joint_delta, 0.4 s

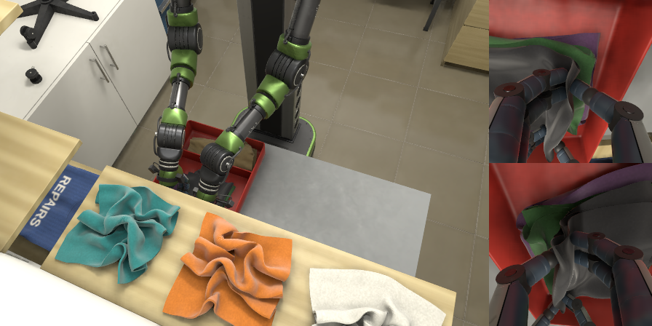R joints -18 15 70 -12 -39 -154, 633 -47 62, 13 14 -98, -99 1 -13, 0, tips 0 -9 143, 12 8 145, -12 8 145. L joints -16 19 66 -12 -38 -155, 658 62 68, 13 -12 -98, 99 2 13, 0, tips 0 7 143, 12 -11 145, -12 -9 145. Torso joints 747. Base. Camera 973 423 1183, -42 -25 -88, -39 92 -8

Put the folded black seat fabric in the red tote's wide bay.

R501505472488539513501t500505498i500495498m500495498 L499509464478538522500t500495498i500504498m500505498 B500500500
